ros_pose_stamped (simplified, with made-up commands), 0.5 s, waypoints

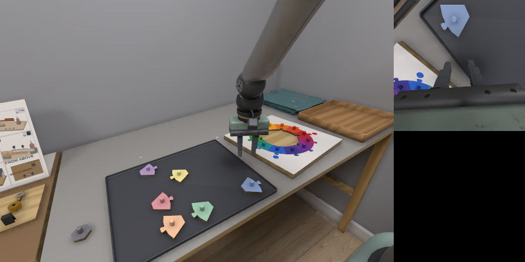R 470 -35 81, 0 0 -100, 52 85 -1, 32. Base. Camera 95 323 437, 79 -39 -47, -47 -88 -7
pose: {position: {x: 0.4696, y: -0.0346, z: 0.0812}, orientation: {x: -0.269, y: -0.963, z: 0.002, w: 0.002}}
gripper: {position: 0.0317}
base: {forward: 0.0000, left: 0.0000, turn_left: 0.000}

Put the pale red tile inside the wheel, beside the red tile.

pose: {position: {x: 0.4800, y: 0.1616, z: 0.0810}, orientation: {x: -0.269, y: -0.963, z: 0.001, w: 0.003}}
